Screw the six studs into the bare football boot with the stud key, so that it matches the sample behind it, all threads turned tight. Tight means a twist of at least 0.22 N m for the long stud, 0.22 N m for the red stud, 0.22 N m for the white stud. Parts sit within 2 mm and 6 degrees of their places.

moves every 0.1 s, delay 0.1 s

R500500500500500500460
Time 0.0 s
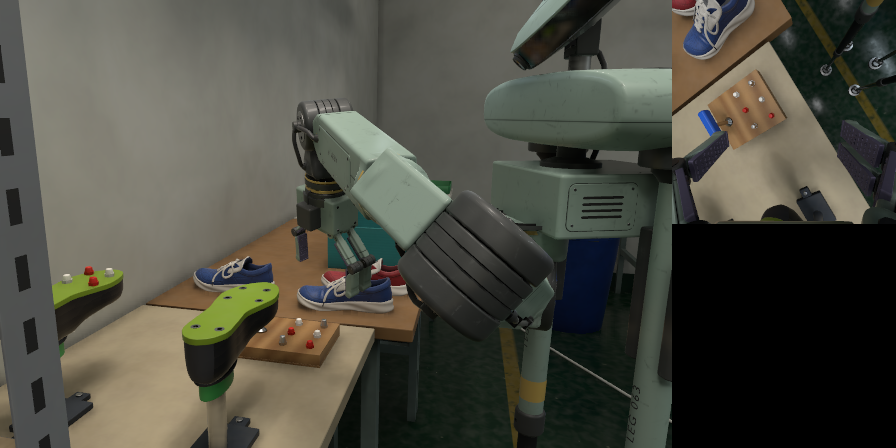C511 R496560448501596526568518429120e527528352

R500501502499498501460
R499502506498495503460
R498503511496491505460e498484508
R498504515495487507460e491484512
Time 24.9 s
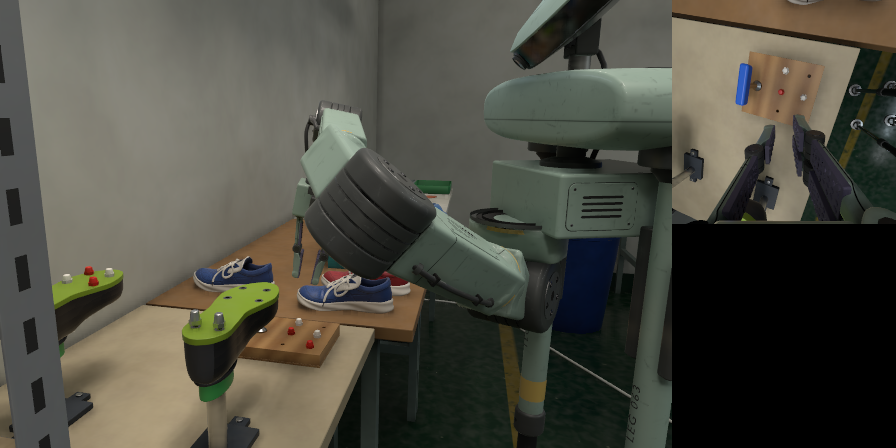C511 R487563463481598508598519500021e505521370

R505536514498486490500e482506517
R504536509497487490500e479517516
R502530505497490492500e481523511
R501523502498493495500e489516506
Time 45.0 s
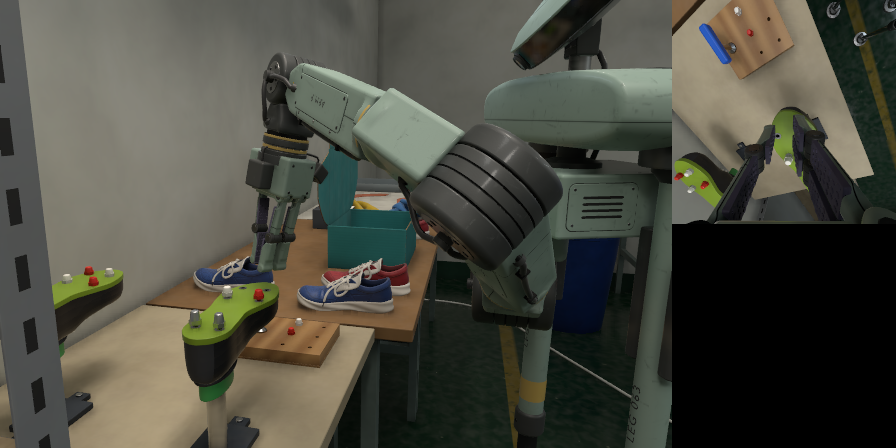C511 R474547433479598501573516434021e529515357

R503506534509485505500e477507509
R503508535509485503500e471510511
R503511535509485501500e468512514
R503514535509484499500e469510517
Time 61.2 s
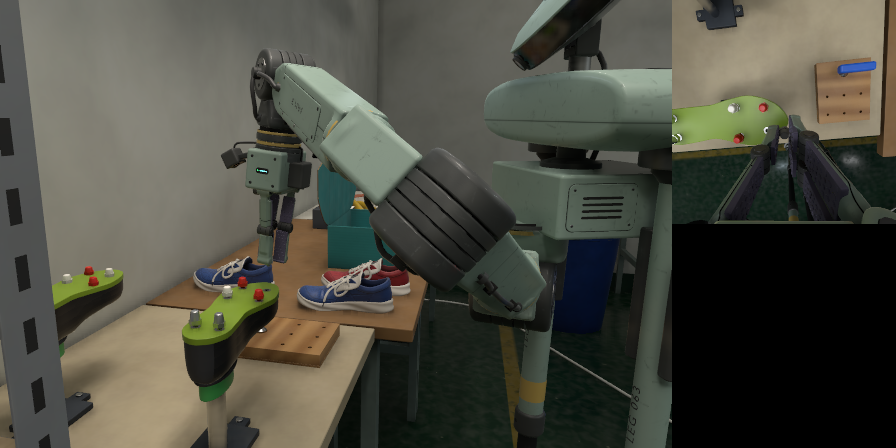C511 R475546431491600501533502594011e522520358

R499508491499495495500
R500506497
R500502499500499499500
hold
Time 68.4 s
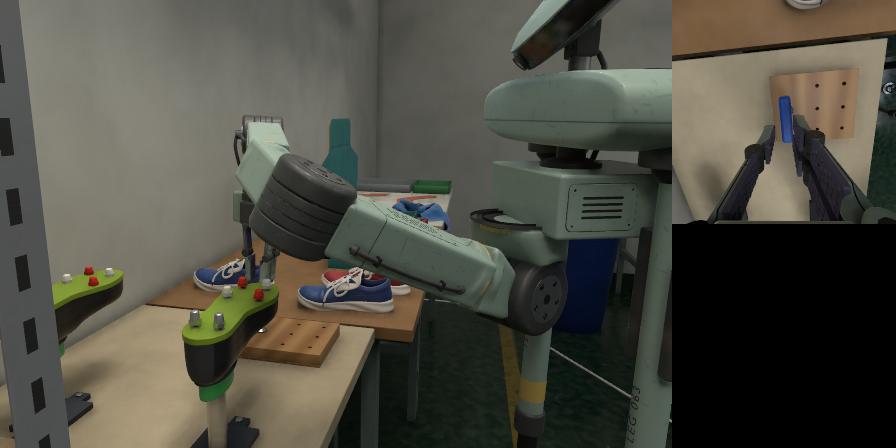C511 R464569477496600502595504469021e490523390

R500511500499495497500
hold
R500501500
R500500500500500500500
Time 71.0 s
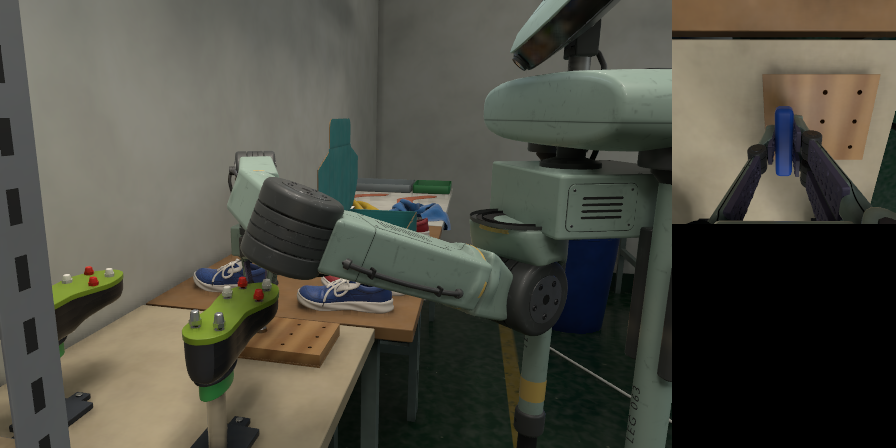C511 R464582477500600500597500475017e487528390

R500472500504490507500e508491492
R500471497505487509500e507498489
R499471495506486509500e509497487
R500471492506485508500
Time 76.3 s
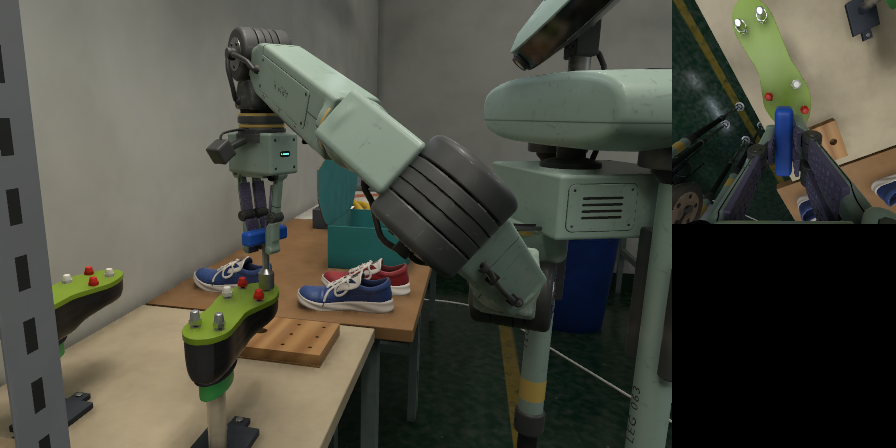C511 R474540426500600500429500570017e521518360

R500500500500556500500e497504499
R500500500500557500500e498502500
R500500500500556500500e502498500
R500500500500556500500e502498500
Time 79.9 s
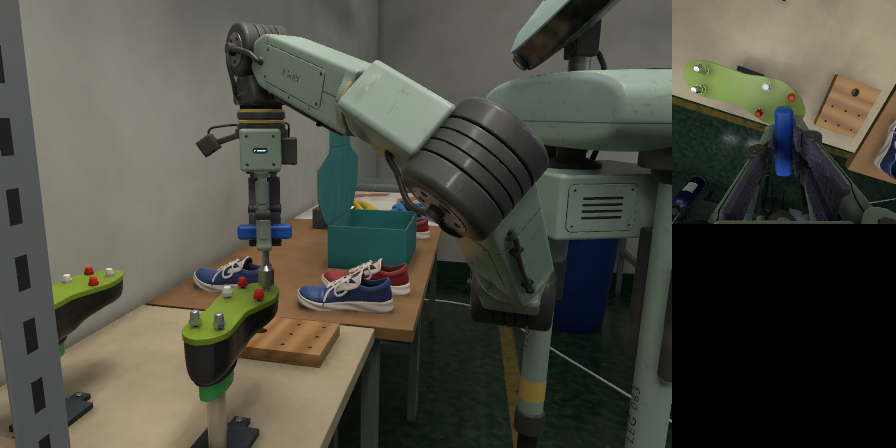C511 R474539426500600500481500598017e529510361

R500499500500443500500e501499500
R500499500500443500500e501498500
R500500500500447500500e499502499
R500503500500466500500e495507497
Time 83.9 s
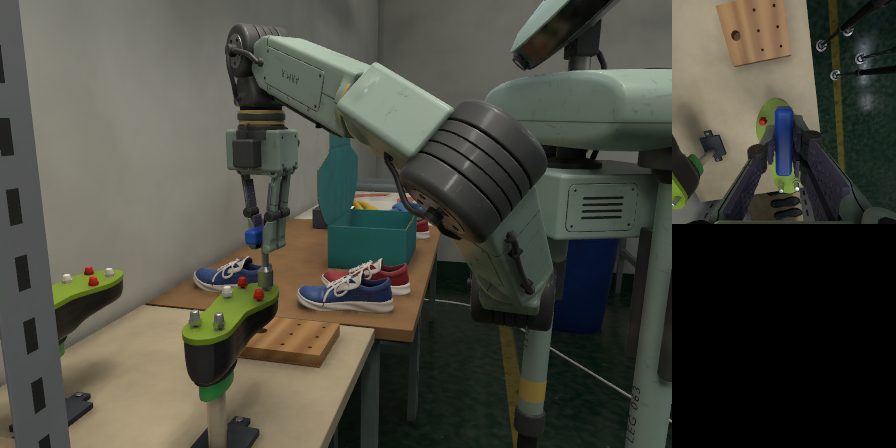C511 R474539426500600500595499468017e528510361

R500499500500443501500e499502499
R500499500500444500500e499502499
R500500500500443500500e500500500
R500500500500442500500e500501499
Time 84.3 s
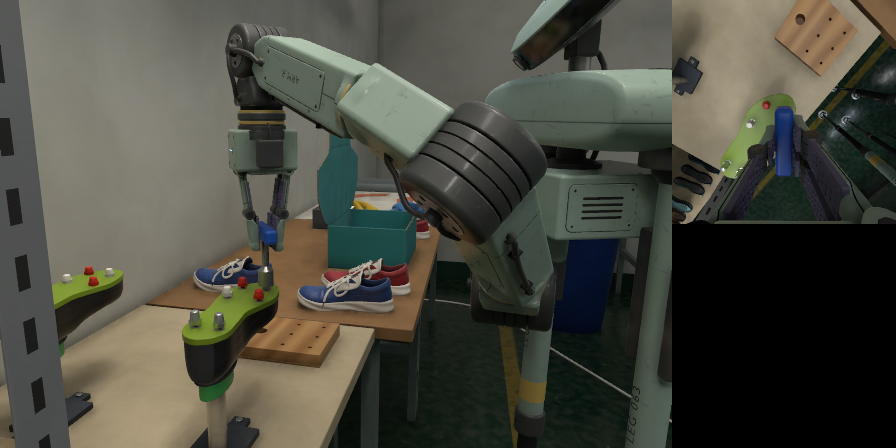C511 R474539426500600500588500547017e528510361

R500500500500443500500e501499500
R500499500500444500500e500500500
R500499500500443500500e502498500
R500500500500443500500e501499500
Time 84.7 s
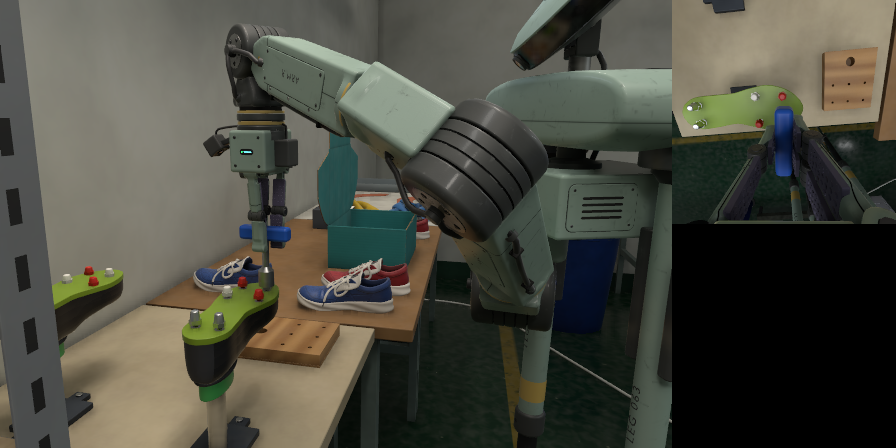C511 R474539426500600500523500597017e528510361

R500500500500444500500e499502499
R500500500500443500500e499502499
R500499500500443500500e500500500
R500499500500443500500e499501500
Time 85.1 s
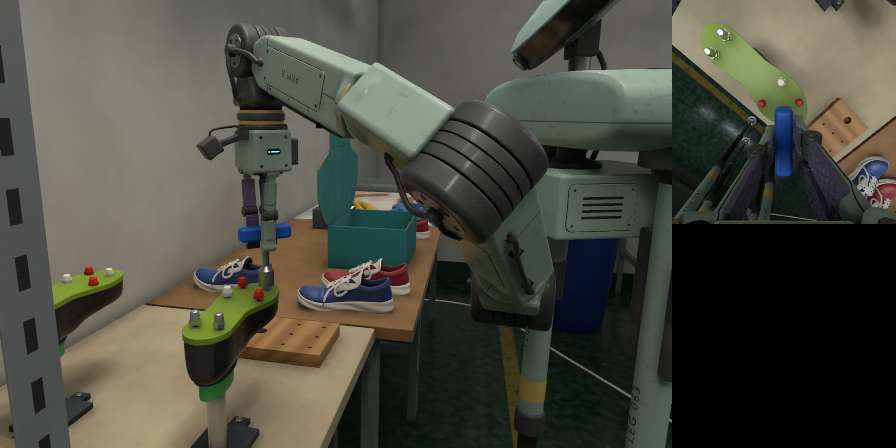C511 R474539426500600500443500582017e529510361

R500500500500447500500e501499500
R500503500500467500500e502499500
R501505500500488500500
R500504500
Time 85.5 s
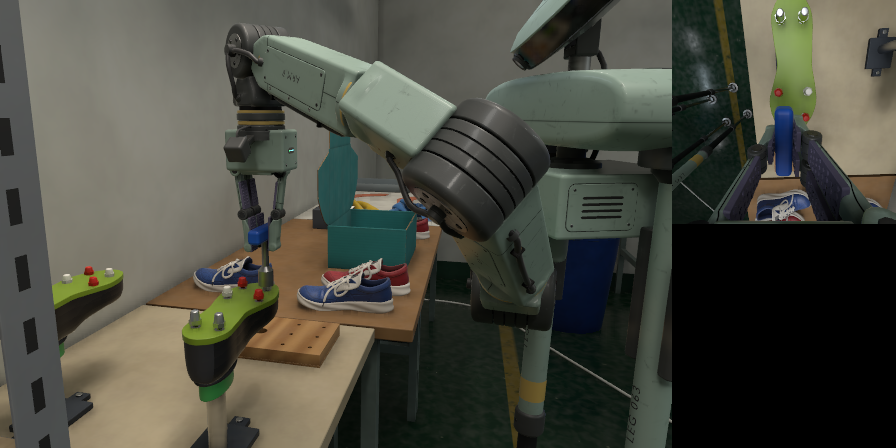C511 R474540426500600500404500526017e529510361

R500502500500500500500
hold
hold
R500500500500523500500
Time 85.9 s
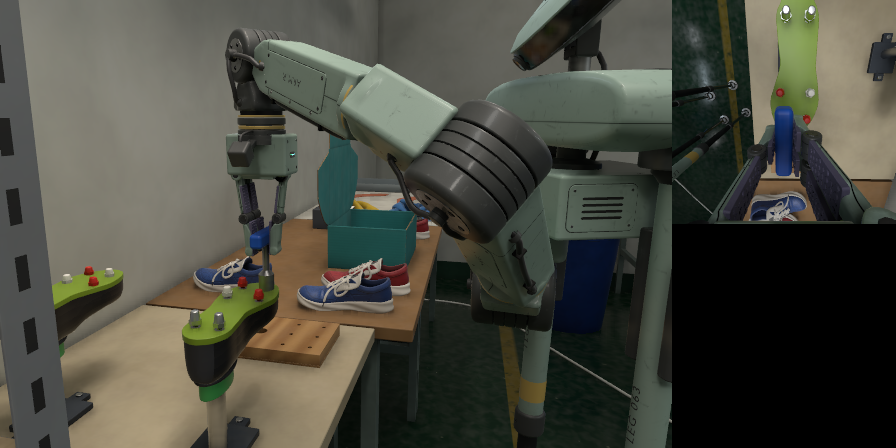C511 R474541426500600500403500524017e529510361

R500500500500546500500
R500501501500556500500
R500501500500556500500e482520498
R500501500500556500500e494507499
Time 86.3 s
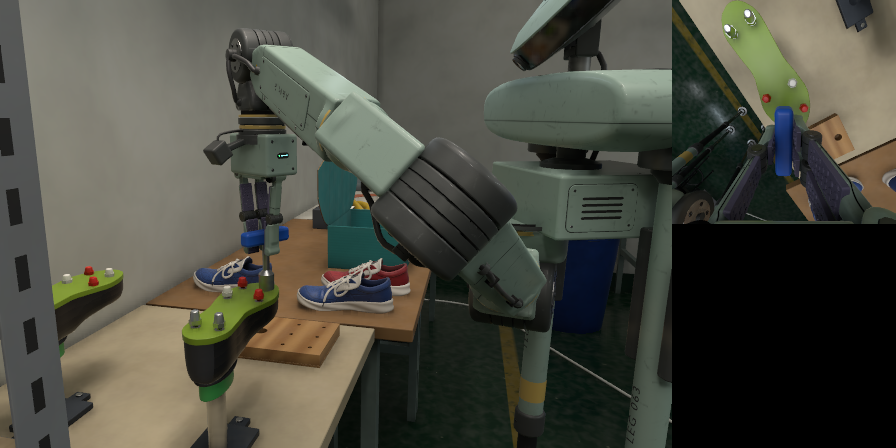C511 R474541426500600500437500577017e522518359

R500500500500556499500e501499500
R500500500500556499500e502498500
R500500500500557500500e502498500
R500500500500557500500e499501500
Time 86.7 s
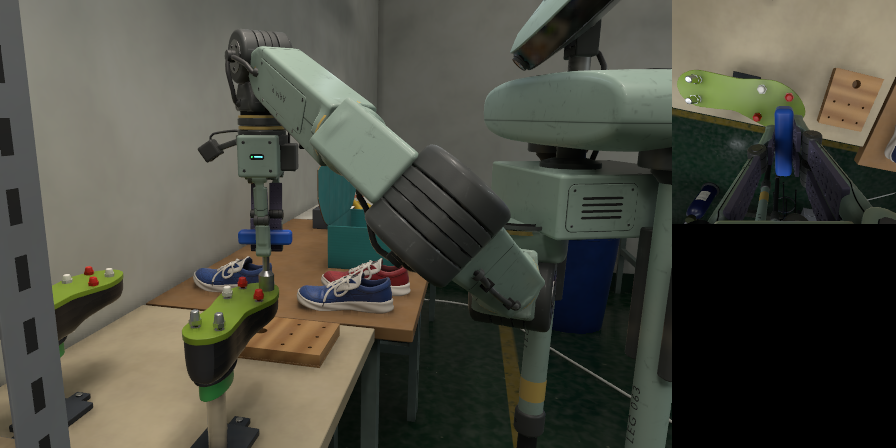C511 R474541426500600500514500599017e521519359

R500500500500556500500e497503500
R500500500500556499500e499501500
R500500500500557500500e502498500
R500500500500558500500e502498500
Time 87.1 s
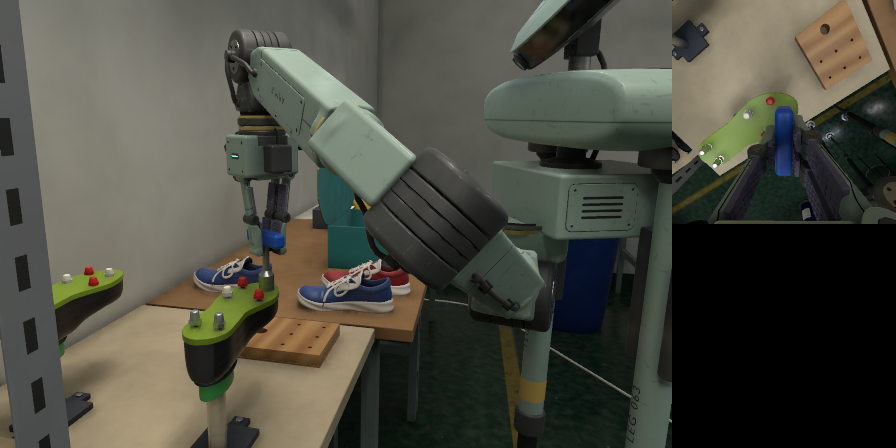C511 R474541426500600500583500556017e520520359

R500500500500556500500e502498500
R499500500500555500500e500500500
R499500500500556500500e497503500
R499500500500557500500e498502500
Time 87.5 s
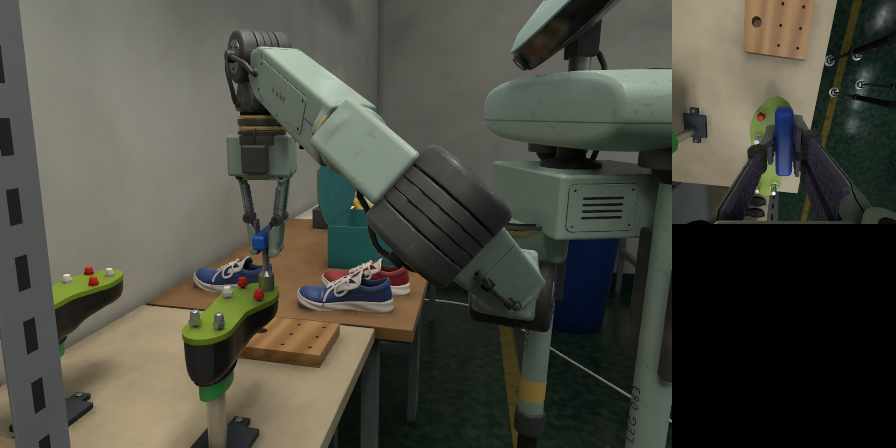C511 R474541426501600500597499477017e521519359

R500500500500557501500e502498500
R500500500500557501500e503498499
R499500500500553501500e498503499
R499500500500541500500e498502500
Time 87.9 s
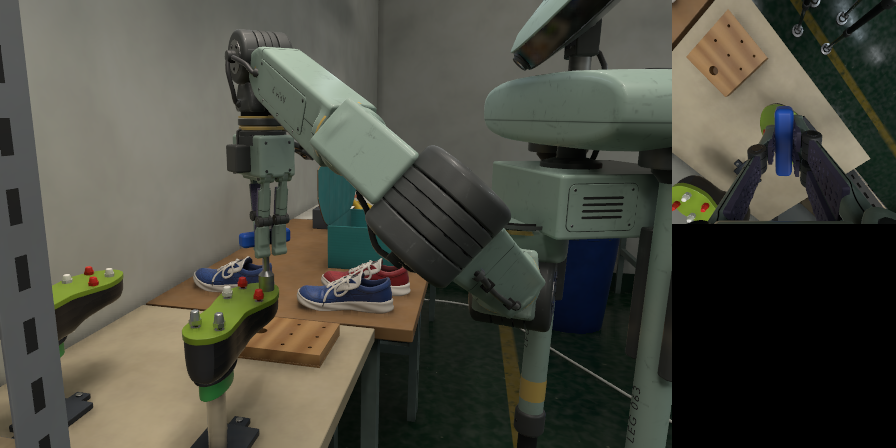C511 R474541426500600500549500413017e521519359

R499500500500523501500e504496500
R499497500500506501500
R499495500500491501500
R499496500500470501500
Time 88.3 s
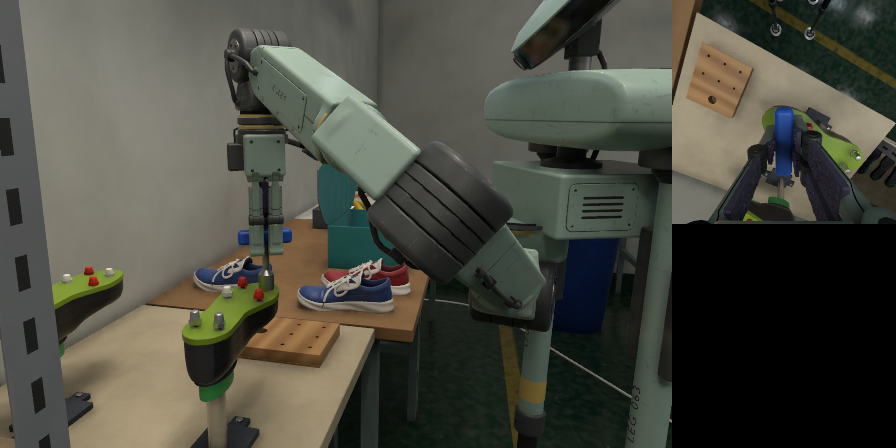C511 R474540426501600500524500403017e521519359

R500498500500452501500e519479503
R500499500500443501500e517482503
R500500500500443500500e511488502
R500500500500444500500e504496501
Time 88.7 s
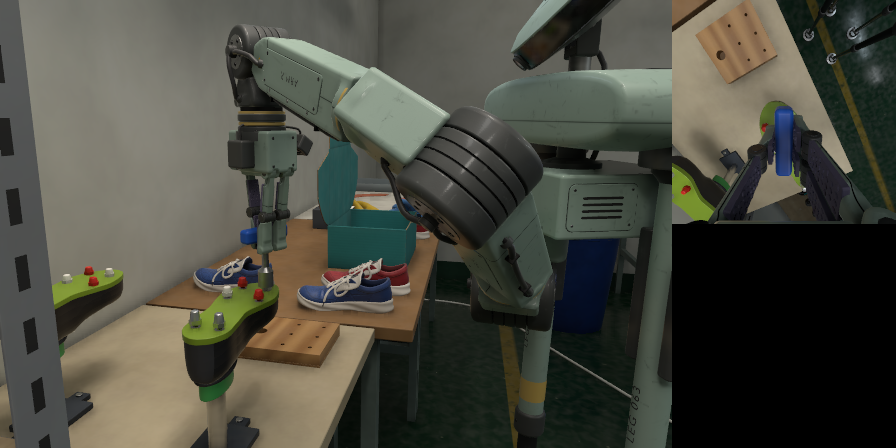C511 R474540426500600500580500440017e527511361

R500499500500444500500e502499500
R500499500500443500500e501500500
R500499500500442500500e499501499
R500500500500443500500e500500499
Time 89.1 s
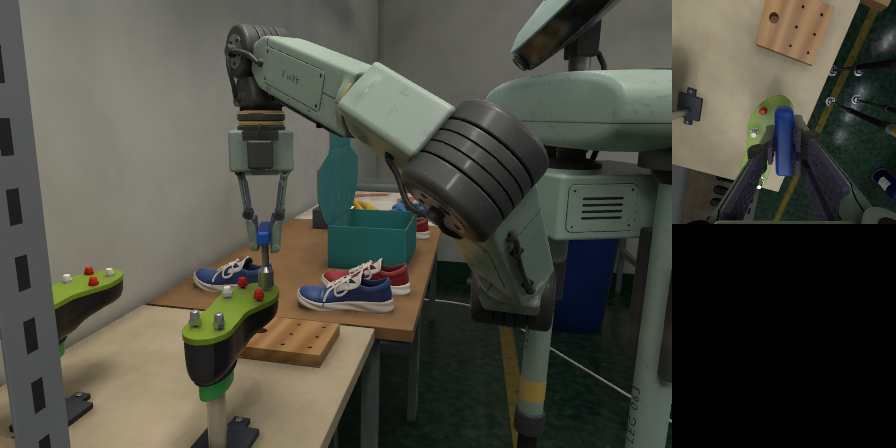C511 R474540426500600500598500519017e529510361

R500500500500443500500e500501499
R500500500500443500500e498503499
R500500500500443500500e501500500
R500499500500442500500e501499500
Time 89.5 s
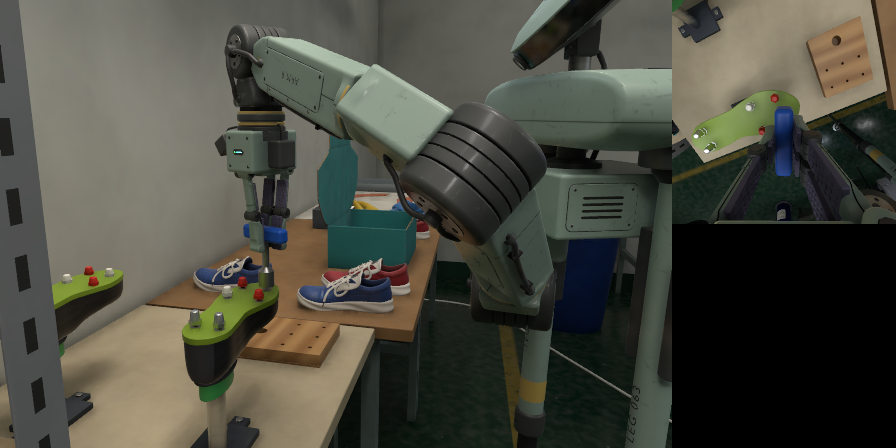C511 R474540426500600500552500585017e528511361

R500499500500443500500e501499500
R500500500500443500500e500500500
R500500500500444500500e500500500
R500499500500444500500e500499501
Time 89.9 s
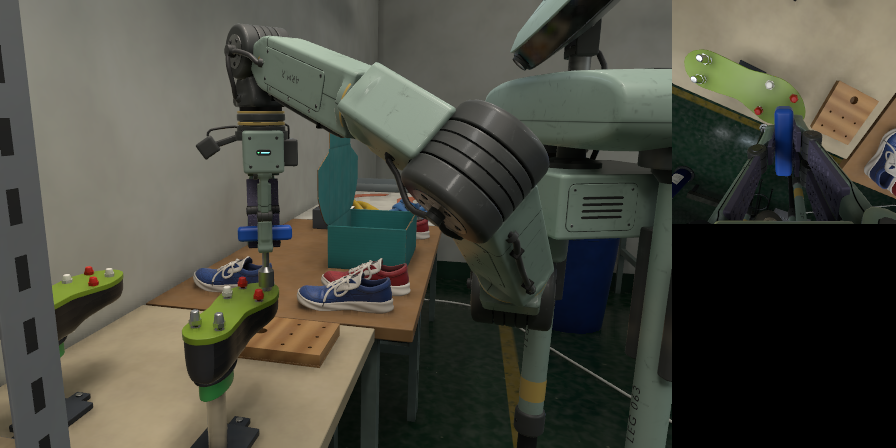C511 R474540426500600500471500596017e529510361

R500499500500444500500e499500500
R500500500500443500500e500500500
R500501500500447500500e497503500
R501503500500465500500e496505499
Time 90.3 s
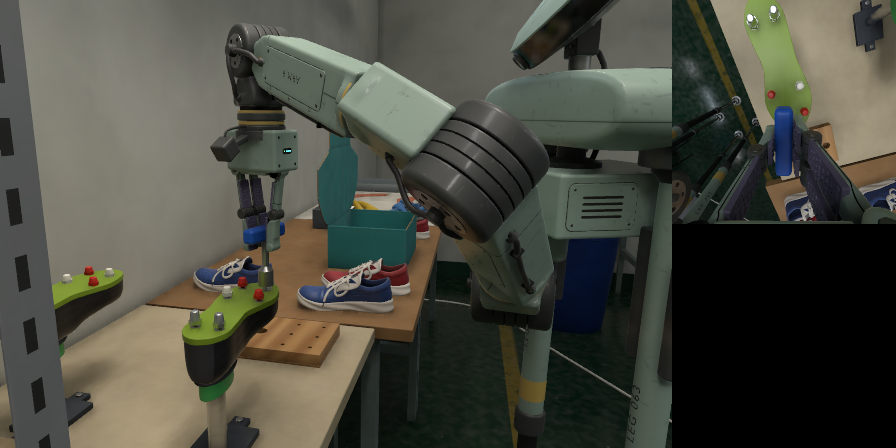C511 R474540426500600500410500544017e529510361

R500505500500487500500
R500504500
hold
hold
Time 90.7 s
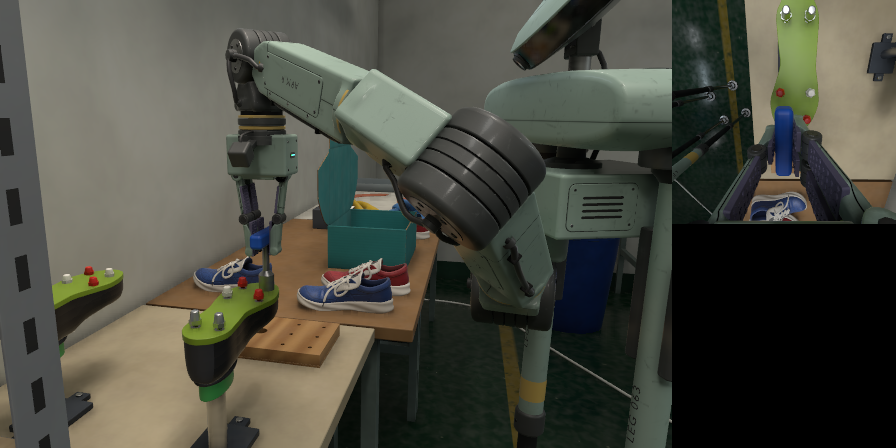C511 R474541426500600500403500524017e528511360

hold
R500500500500522500500
R500500500500544500500
R499501500500553500500e480522498
R500501500500552499500e489513499
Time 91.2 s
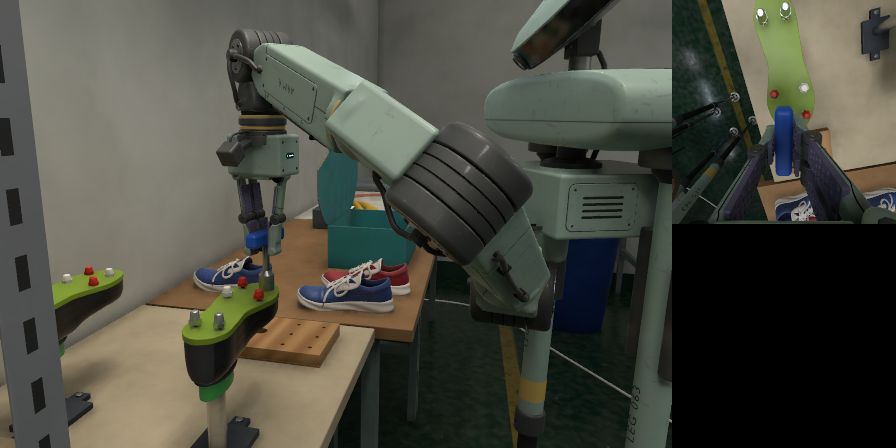C511 R474541426500600500415500553017e524516359

R500500500500552500500e495506500
R500500500500553500500e499501500
R500500500500553500500e501499500
R500500500500553500500e499501500
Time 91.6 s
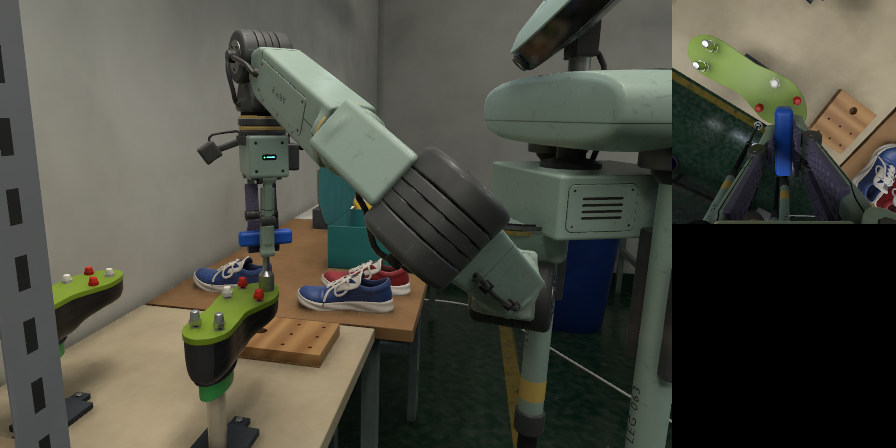C511 R474541426500600500476500597017e521520359

R500500500500553500500e498502500
R500500500500553500500e500500500
R500500500500553500500e503496500
R500500500500553500500e503497500
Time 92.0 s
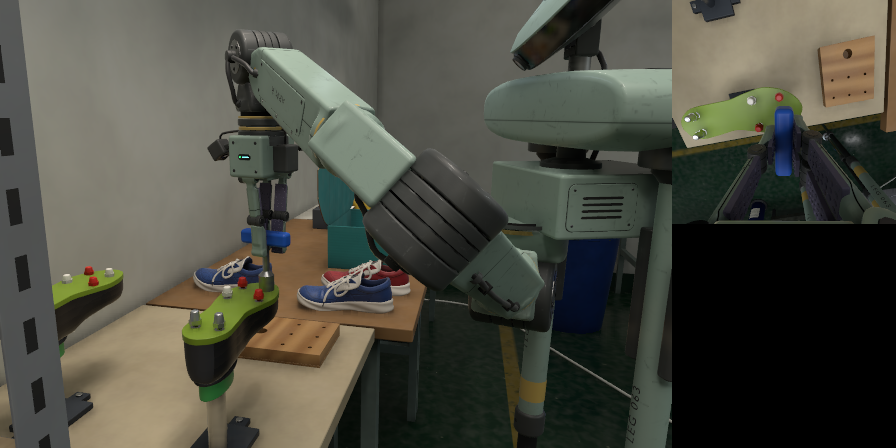C511 R474541426500600500552500585017e520520359

R500500500500552500500e499501500
R500500500500553500500e498502500
R500500500499553500500e499500500
R500500500499553500500e501499500
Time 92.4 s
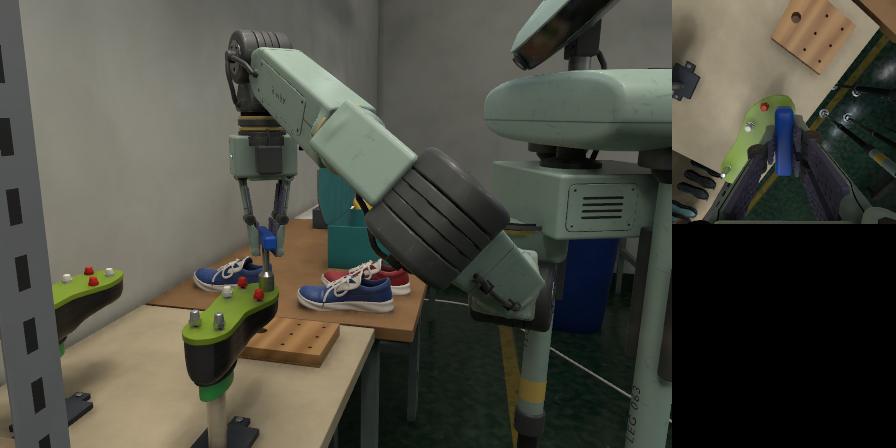C511 R474541426500600500597500524017e521520359

R499500500500554500500e499502500
R499500499500554500500e501500500
R499500500500553500500e502498500
R500500500500552501500e502497500
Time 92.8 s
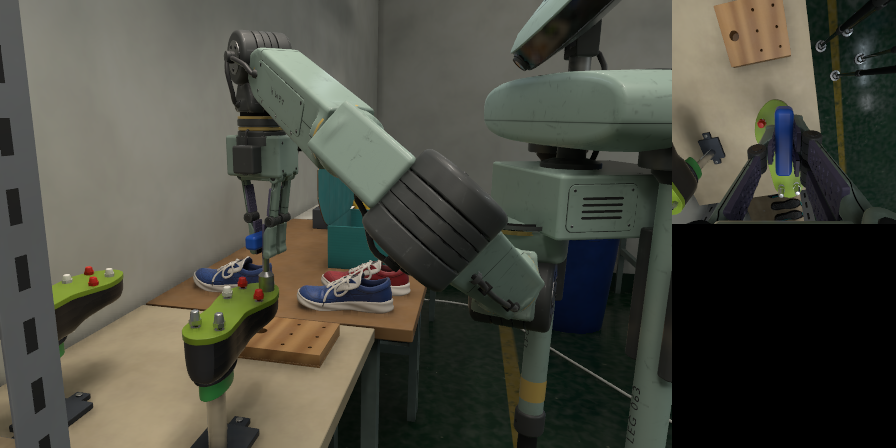C511 R474541426501600500586500448017e520520359

R499500500500553501500e501499499
R499500500500554501500e499502500
R499500500500553500500e498503500
R499500500500551501500e501499500
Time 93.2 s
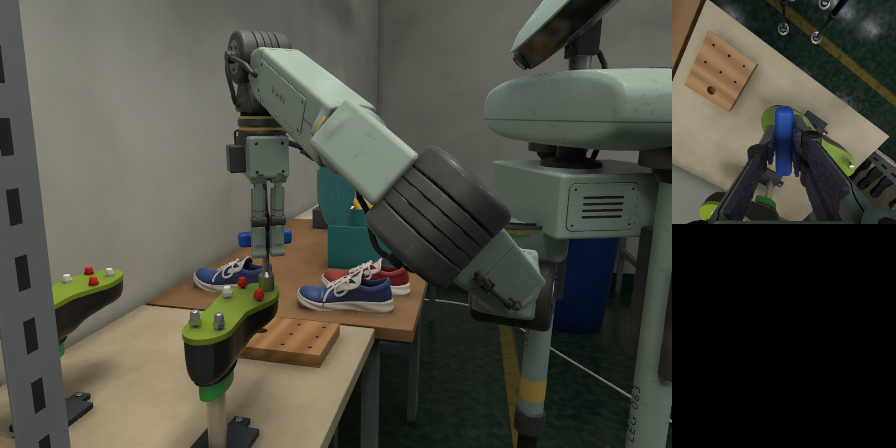C511 R474541426501600500525500403017e521520359

R499500500500538501500e501500499
R499500500500523501500
R499500500500511501500
hold
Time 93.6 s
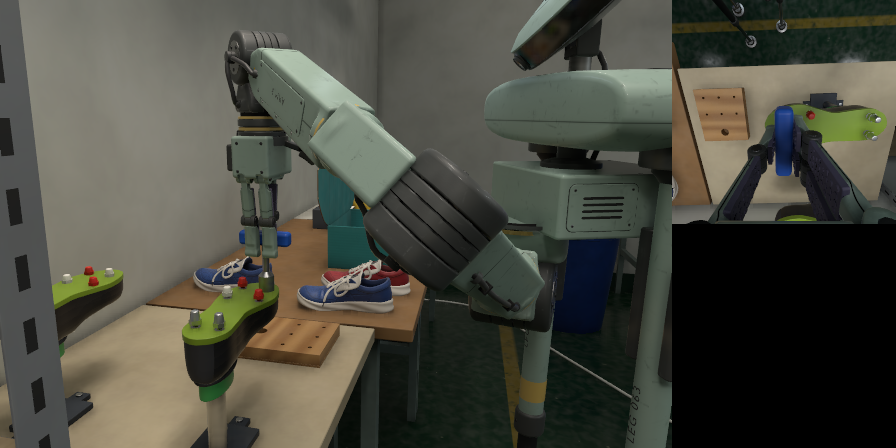C511 R474541426501600500469500405017e520521359

R499500500500500501500
hold
hold
R499497500500494501500
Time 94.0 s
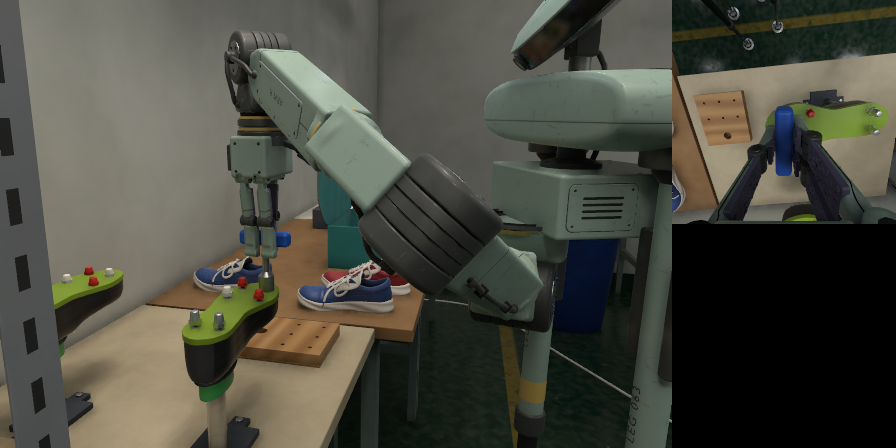C511 R474541426501600500465500406017e519521359

R499495500500486501500
R500495500500470501500e516481501
R500498500500455501500e525472503
R500499500500446501500
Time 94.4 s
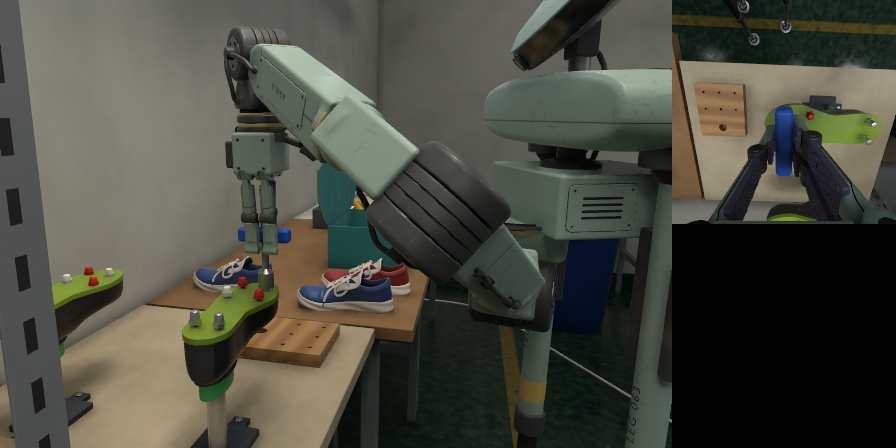C511 R474540426500600500487500401017e522517360

R500500500500445500500e512488502
R500500500500445500500e502499500
R499500500501446501500e499502499
R500499500500446501500e498502499
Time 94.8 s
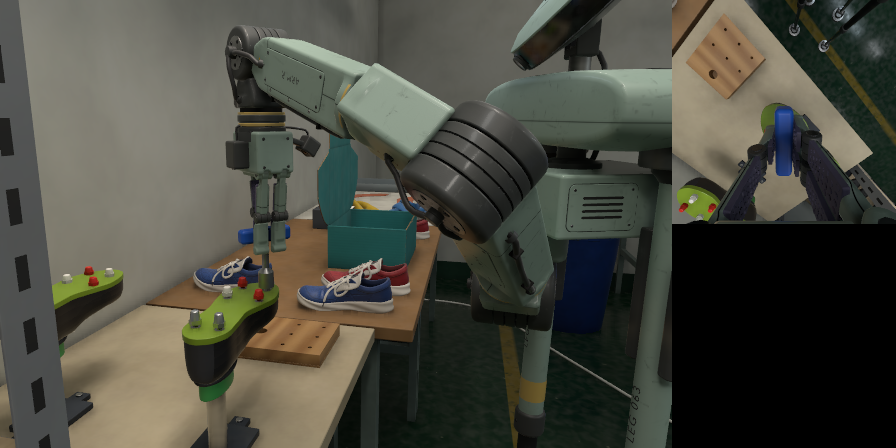C511 R474540426501600500562499421017e528510361

R500500500500445501500e499501499
R500500500500445500500e498502500
R500500500500446500500e501500500
R500500500500446500500e503497501
